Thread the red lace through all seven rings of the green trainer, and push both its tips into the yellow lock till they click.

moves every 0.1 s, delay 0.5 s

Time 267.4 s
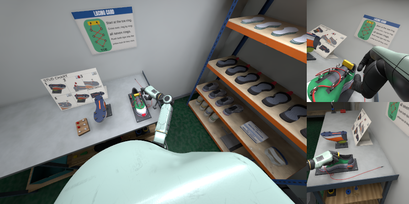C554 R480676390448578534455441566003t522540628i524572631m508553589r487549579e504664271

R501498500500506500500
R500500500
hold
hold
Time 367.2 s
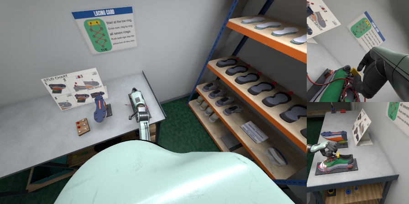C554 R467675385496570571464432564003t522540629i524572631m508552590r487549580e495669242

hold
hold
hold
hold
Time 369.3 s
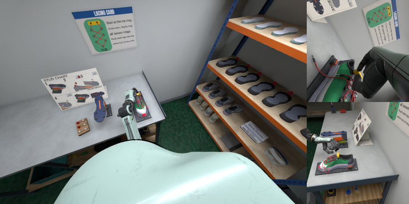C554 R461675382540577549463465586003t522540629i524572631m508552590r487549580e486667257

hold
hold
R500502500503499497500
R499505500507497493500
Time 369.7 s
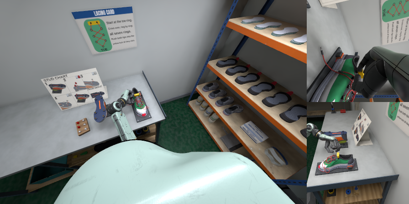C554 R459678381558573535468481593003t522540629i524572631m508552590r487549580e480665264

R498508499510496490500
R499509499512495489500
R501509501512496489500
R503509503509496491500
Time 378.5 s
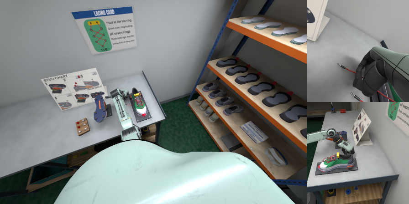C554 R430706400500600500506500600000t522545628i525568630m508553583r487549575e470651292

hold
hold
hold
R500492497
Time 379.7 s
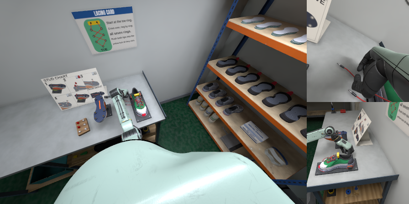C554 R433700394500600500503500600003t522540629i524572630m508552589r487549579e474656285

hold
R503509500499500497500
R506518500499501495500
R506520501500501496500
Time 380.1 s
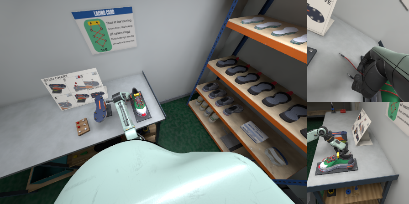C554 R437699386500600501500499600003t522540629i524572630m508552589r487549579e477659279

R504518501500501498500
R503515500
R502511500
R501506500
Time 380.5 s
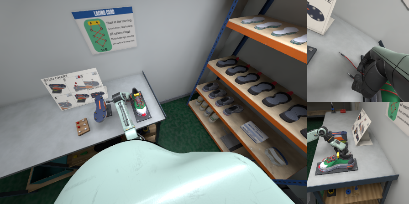C554 R438702386503600500500500600003t522540629i524572630m508552589r487549579e476659279

hold
R500502499500500499500
Ri499501501
R500502499500500500500
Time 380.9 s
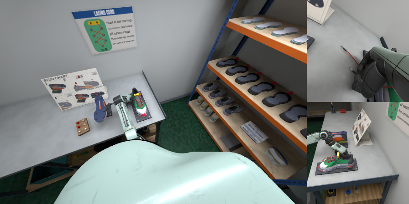C554 R440709386506600499501501600003t522540629i524572630m508552589r487549579e477659279

Ri499501502
Ri499502502
Rt500501500i500501501
Rt500504500i500497501
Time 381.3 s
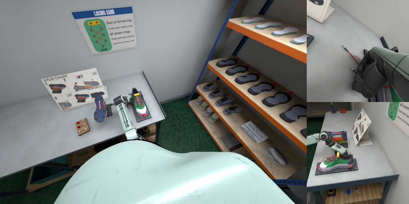C554 R440710387506600500501500600002t522540629i524571630m508552589r487549579e477659279

R501502499t500505500i500496501
Ri500496501
Rt500504500i500496500
Rt500503500i500496500
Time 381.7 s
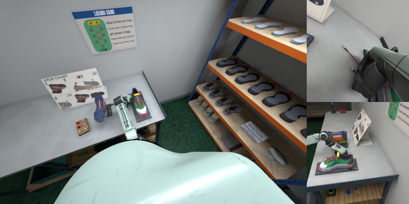C554 R440710387506600500501500600002t522540629i524572630m508552589r487549579e477659279

Rt500503500i500496501
Rt500504500i500496501
Rt500504500i500496500
Rt500501499i500499500
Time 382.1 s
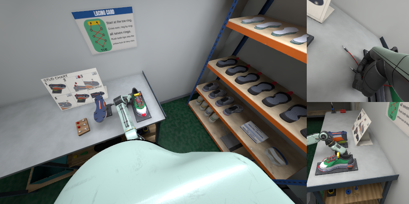C554 R440709387506600500501500600000t522545629i525567630m508552589r487549579e477660279

Rt501505497i501496498m500500499r500500499
Ri501495498m500500498r500500498
Rm500500497
Rr500500498
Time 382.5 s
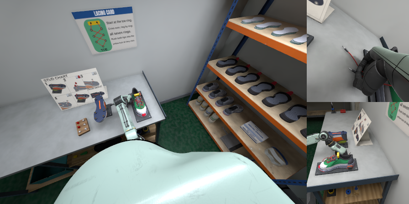C554 R440709387506600500501500600000t522548630i525564631m508552589r487549579e477659279

Ri501495498m500500498r500500498
R499496499499500498500t501506496i501494497
R498485498499499496500t501507496m500500498r500500498
R496469498499498492500i501494496
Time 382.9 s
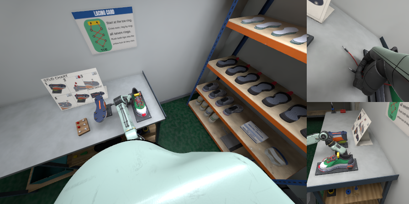C554 R440709387506600500501500600000t522548629i525563631m508552588r487549578e477659279

R496456498498498487500t501508495i501493496m500500498r500501498
R498452497497497481500t501509495m500501497r500501498
R501456496496495475500i501492496r500501498
R503461496496495472500t502510494i502492495
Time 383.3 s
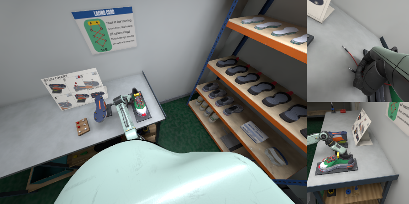C554 R440708386508600499501501600000t522548629i525563631m508552585r487549576e476659279

R504463497495495472500i502491495
R505467497495495472500t502511494
R507470497496495472500i501490494
R508474497496495472500t501508495i501493496
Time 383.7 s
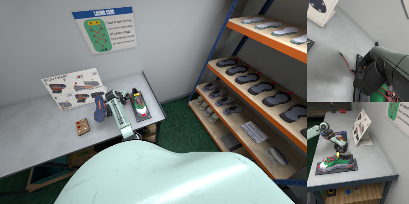C554 R440690385530595498497503600000t522548629i525563631m508553582r487550573e468654285

R509477499496495472500t501506497i501495498m500499501r500500501
R510481499496496473500i501495497
R509484499496496476500t501507496i501494497m500500501r500499501
R508488500497496481500t501508496i501493496
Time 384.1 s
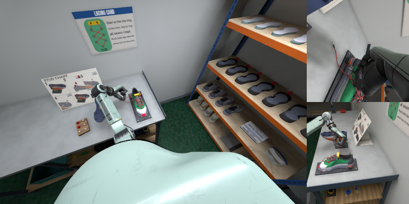C554 R444674383566575496492512599000t523548629i526563631m508553582r487550573e458648290

R506491500498497486500t501509495
R504495499499499492500m500500499r500500499
Ri502492495m500500497r500501497
R500500500500500499500t502510494i502491495
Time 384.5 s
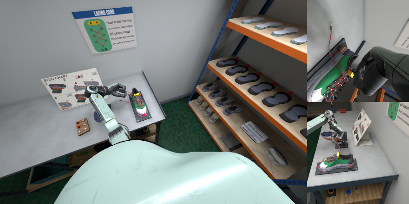C554 R449662383590543498492521597000t522548629i525563631m508552582r487550573e454645290

R500500500t502511494m500500497r500501497
Rt501509495i501492496m500501497r500501498
Rt500506496i500495497m500501499
R501500501501499500500t500505497i500496498m500500502r500500502
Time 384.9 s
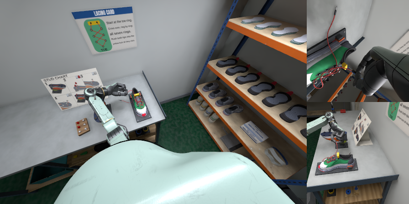C554 R451658383597526500493525596000t522548629i525563631m508553582r487549573e453645290

R505500502503495498500m500499504r500499503
R510500504506490496500r500499503
R515499505510486494500t501506497i501495497
R518499507512483493500t501507496
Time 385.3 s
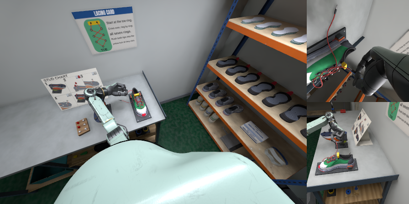C554 R451658383597525500493525596000t523548630i526563631m508553578r487551569e453645290

R520500507513481492500t501508496i501494496
R521500508514480491500i501493496
R521500508514480491500t501509495
R519501508513482492500i501492496
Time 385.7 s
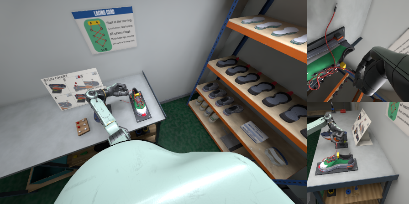C554 R455658385597521512484519597000t522548630i525563631m508553582r487550572e460652283

R516505506511485493500t501510494i501492495
R511510504508489495500i502491495
R506513502504493497500t502511494i502491494
R502513501i502490494
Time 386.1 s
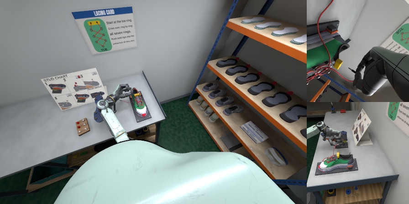C554 R463657390591505541459504591000t522548629i525563631m508553582r487550573e475663268

R500508501t502512493m500500499r500500499
Rm500501497r500501497
Rm500500497
Rm500500497r500501497
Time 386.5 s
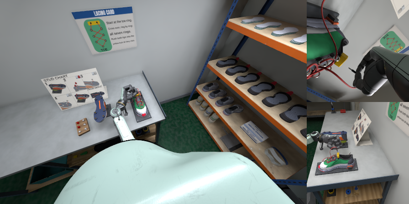C554 R468659393581491558442496581000t522548629i525563631m508553582r487550573e483666260

Rm500501497r500501498
R500502499501500499500r500501498
R501504499
R501505500
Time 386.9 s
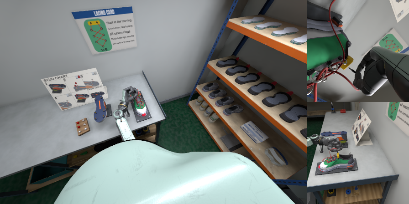C554 R469662393580490559441496580000t522548629i525563631m508553580r487550571e483666260

R500505500
R500504500
R500504500
R500504500t501508495i501493496
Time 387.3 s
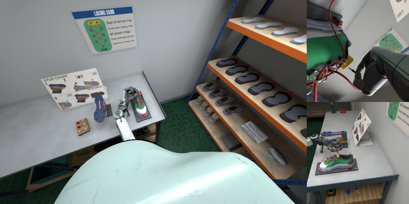C554 R469662393580489559441496580000t522548629i525563631m508554576r487552568e483666260

R500504500t501505497i501496498m500499502r500499502
R500504500m500499504r500498504
Rt501506497i501495497m500499505r500498505
Rm500499504
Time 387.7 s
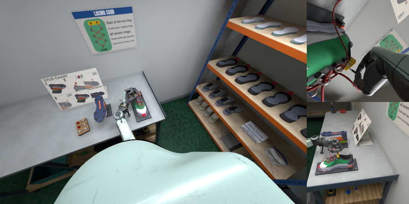C554 R469664393580489559441496580000t522548629i525563631m508554576r487552568e483666260

Rt501507496i501494496
Rt501508496
R500501500t501509495i501493496
R500503500
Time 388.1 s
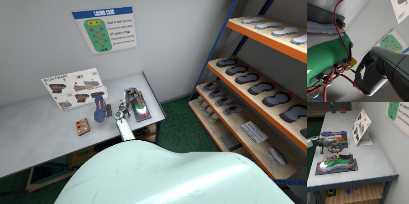C554 R469665393580489559441496580000t522548630i525563631m508553579r487550571e483666260

R500505500t502510495i502492495
R500506500t502510494i502491495
R500506501t502511494i502490494
R500507501
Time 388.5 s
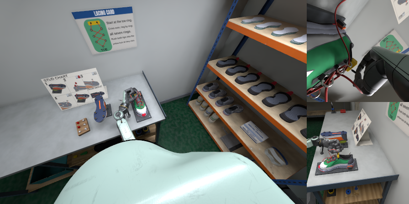C554 R469665393580489559441496580000t522548630i525563631m508552582r487550573e483666260

R500508500t502512493i502489493m500501499
R500509500t502509495i502492495
R500509500t501506496i501494496m500500501
R500508500t501507496r500500501
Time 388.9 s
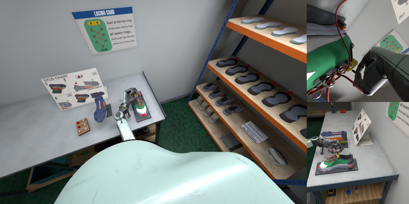C554 R469666393580489559441496580000t522548630i526563631m508552582r487550573e483666260

R500509500i501493496
Rt503508495
Rt504509494i502491495
hold
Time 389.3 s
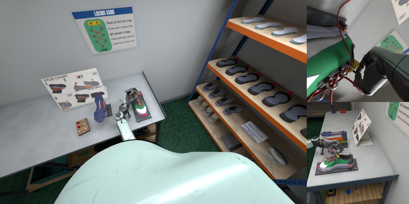C554 R469667393580488559441496580000t522548630i526563631m508553581r487550573e483666260

Rt505511494i502490495
R500504500
R499502500t505512493i501489494m500500499r500500499
R499500501500500500500i501488493
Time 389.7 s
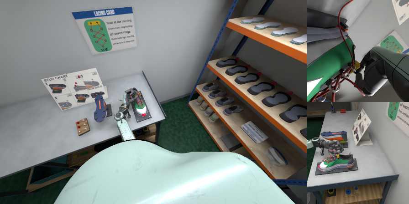C554 R469668393580489559441496580000t518548630i525564631m509552583r487550574e483666260

R499498501t506514492i502488492
R499497500
R500497500t506515491i503488492m500500498r500501498
R500497500t504514492i502489493m500500497r500501497
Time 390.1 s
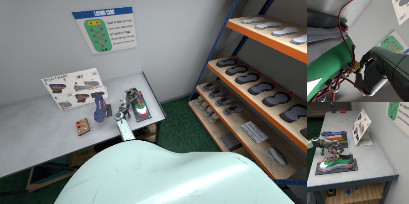C554 R469668393580489559441496580000t518547630i526563632m509552583r487550574e483666260

Rt503513493m500500496r500501497
Rt504514491i502488492r500501497
Rt503512493i500490493m500501497
Rt503514492i500488492r500501498
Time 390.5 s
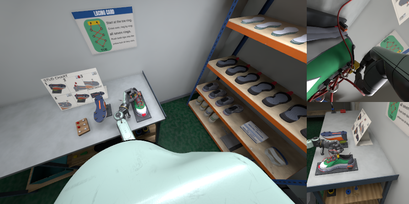C554 R469668393580489559441496580000t520548630i525562631m509553581r487550572e483666260

Rt504516490i502486490
Rt505518489i503484489
R499500500t505516489i503486490m500500501r500499501
Rt504507494i502494495m499501504r500498505
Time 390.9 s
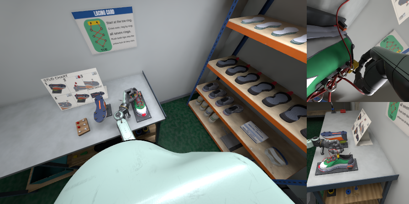C554 R469667393580489559441496580000t521549630i527562631m509553577r487551568e483666260

R499500501t503496498i500505498m499499511r500497509
Rt502492499i498510500m500500509r500500508
Rt502492500i497511501m500500507r500499507
Rt502494500i499506501m500499504
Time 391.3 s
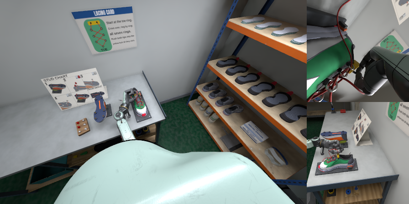C554 R469667393580489559441496580000t520549630i525562631m509554576r487552568e483666260

R497499497t501498500m500500502
R489496491m500500502
R484487489499501503500t499501500m500500501
R483474492498504510500
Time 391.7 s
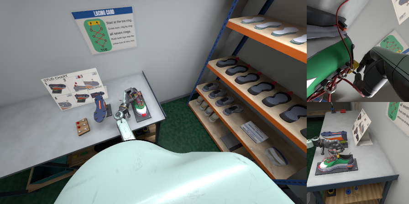C554 R468667393580489559441496580001t522542629i524571630m508553587r487550577e483666260

R484468497497507517500
R486472500495508521500
R487477502494509524500
R487480503494510525500
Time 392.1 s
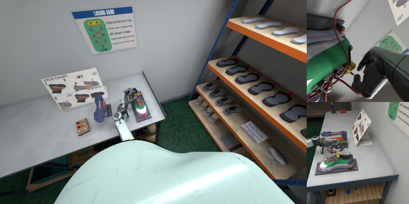C554 R464665390581490558441495581004t523540629i524573630m508553590r487549579e482666259

R486485503494510525500
R484492504495509525500
R482500506495509525500
R481508509494509525500
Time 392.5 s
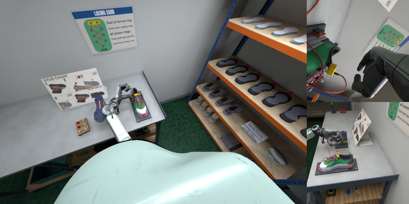C554 R458654389585520549454485587003t522540629i524573630m508552590r487549579e474663268

R480513510494509525500
R480516510494510525500
R480517509495510525500
R480517509495509525500
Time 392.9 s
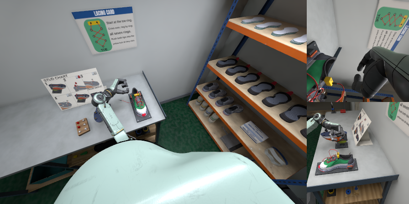C554 R451652391577554534474478594003t522540629i524573630m508552590r487549579e465656279

R480521509494508525500
R481527509494509526500
R482536509495508524500
R485545507496507520500
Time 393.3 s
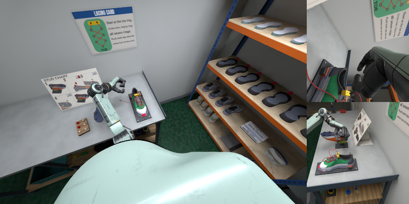C554 R441660394554582518497481598003t522540629i524573630m508552590r487549579e460649289

R488550505497506516500
R492549503499504512500
R495543502500502509500
R497532501500501506500
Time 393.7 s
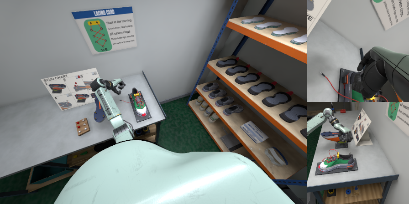C554 R431673398522597505516492598003t522540629i524573630m508552590r487549579e461645295

R498519501500501504500
R499508500
hold
hold
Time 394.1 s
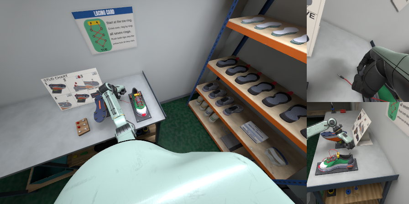C554 R426694399503600500524499597003t522540629i524573630m508552590r487549579e463647294

hold
R501502500500496501500
R500505501500491502500
R500507501500488504500
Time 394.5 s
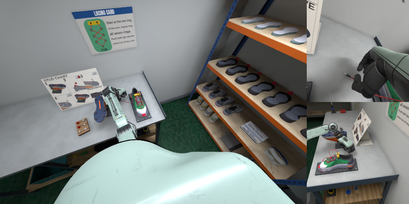C554 R425699399500600500525500597003t522540629i524573630m508552590r487549579e464647294

R500508500501486505500
R500510500501487504500
R500512500501490503500
R500513501500495502500
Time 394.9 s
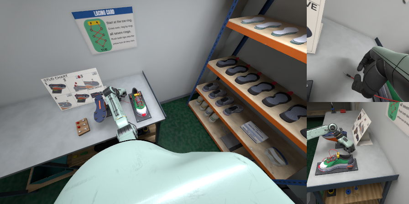C554 R425700400499600500518500598003t522540629i524573630m508552590r487549579e466648294

R501514500
R500512500
R500511499
hold
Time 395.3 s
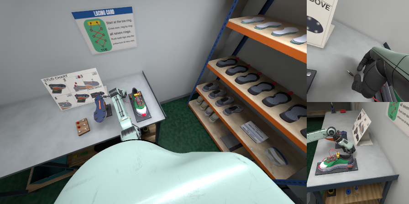C554 R424704400493600500500500600003t522540629i524573630m508552590r487549579e470651292

R500502500
R500502500
hold
Rt500503499i500497499m500500499r500500499
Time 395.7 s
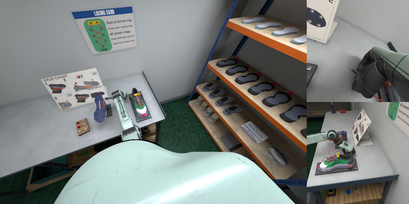C554 R425710400492600499499500600003t522540628i524573630m508552590r487549579e470651292

Rt501510496i501491496m500500496r500500497
Rt502517492i503485492r500500496
Rt503518490i504484491m500500496
Rt502514493i502487494m500500496r500500497
Rt502510496i502491497m500500496r500500497
Rt501507497i501494498m500500496r500500497
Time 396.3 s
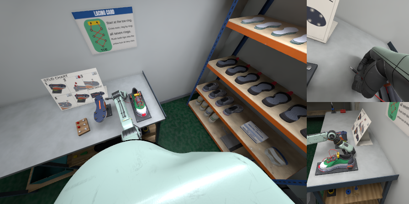C554 R425710400492600500499500600000t522542628i524571629m508552589r487549579e470651292

Rt500505498i499495499m500500496r500501497
Rt500502500i499498500m500500496r500501497
Rt500501500i500499500m500501499r500501498
Ri500498500m500500502r500500501
